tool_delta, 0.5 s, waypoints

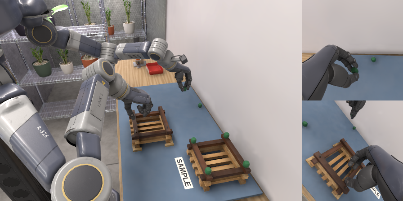R -58 443 534, 1 100 0, 85 -1 52, 27, tips 15 26 124, 24 68 125, 6 68 125, -10 40 66, -21 39 59. L 141 468 751, 14 98 -15, -73 0 -68, 10, tips 15 -36 124, 24 -61 125, 6 -60 125, -10 -40 58, -21 -40 53. Base. Camera 586, -2 58 81, 100 3 0

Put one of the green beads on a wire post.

R453509493501500464500t500501500i500500500m500500500r500499500l500500500 L504601492491500540490t500490497i499506498m500505498r499498498l500499498 B500500500
